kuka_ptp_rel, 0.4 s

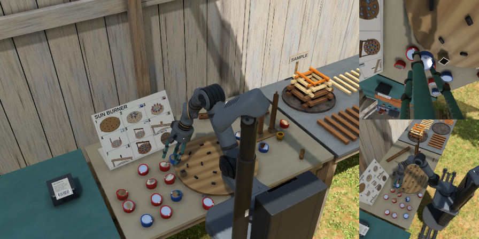R joints 1 -4 29 115 27 37 -16, 590 106 93, 13 32 -94, -35 -87 -35, 63. Torso joints 749. Base. Camera -670 672 1409, 71 -35 -62, -47 -88 -4

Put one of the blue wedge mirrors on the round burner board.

PTP_REL {A1 8.67, A2 2.42, A3 -4.07, A4 7.68, A5 3.14, A6 -0.51, A7 -11.15}
GRIP(57.0)
